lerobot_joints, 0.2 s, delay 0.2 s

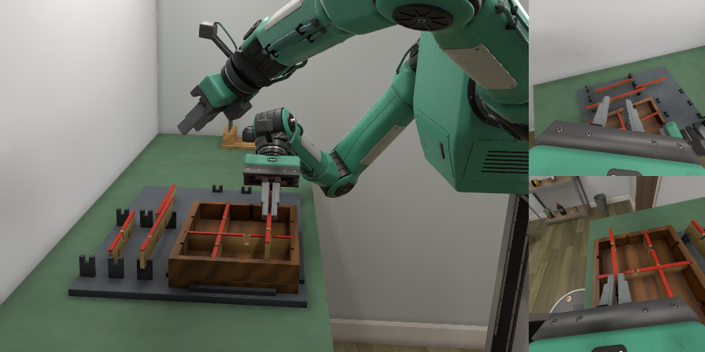R joints 30 20 -44 119 -117 76 -24, 453 57 103, 2 76 -65, 100 -3 0, 6. L joints 126 46 -123 124 -116 40 64, 594 124 287, 63 -38 -68, -52 -86 0, 27. Torso joints 658. Base. Camera 476 1137 510, -1 -96 -29, -100 0 4
{"right_j1.pos": 30.1, "right_j2.pos": 20.4, "right_j3.pos": -44.0, "right_j4.pos": 119.1, "right_j5.pos": -116.8, "right_j6.pos": 76.5, "right_j7.pos": -24.1, "right_grip.pos": 5, "left_j1.pos": 125.7, "left_j2.pos": 45.8, "left_j3.pos": -123.2, "left_j4.pos": 124.3, "left_j5.pos": -116.3, "left_j6.pos": 40.2, "left_j7.pos": 63.6, "left_grip.pos": 24, "t1.pos": 657.9, "forward.pos": 0.0, "left.pos": 0.0, "turn_left.pos": 0.0}

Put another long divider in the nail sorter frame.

{"right_j1.pos": 29.7, "right_j2.pos": 20.7, "right_j3.pos": -44.3, "right_j4.pos": 118.7, "right_j5.pos": -117.0, "right_j6.pos": 76.0, "right_j7.pos": -24.7, "right_grip.pos": 0, "left_j1.pos": 125.7, "left_j2.pos": 45.7, "left_j3.pos": -123.2, "left_j4.pos": 124.2, "left_j5.pos": -116.3, "left_j6.pos": 40.2, "left_j7.pos": 63.6, "left_grip.pos": 24, "t1.pos": 657.9, "forward.pos": 0.0, "left.pos": -0.2, "turn_left.pos": 0.0}
